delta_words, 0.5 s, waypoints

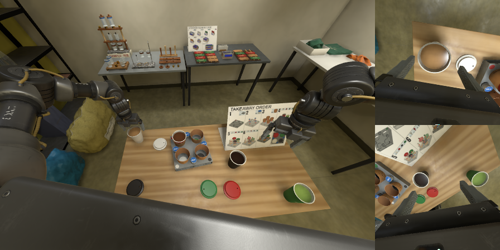R 387 467 270, 0 100 0, 93 0 -36, 106. L -336 639 457, 0 100 0, 100 0 1, 108. Base. Camera 778, 0 80 61, 100 0 0

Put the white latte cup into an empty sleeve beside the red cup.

R right 0 L left 11 away 2 tipaway 0 B500500500
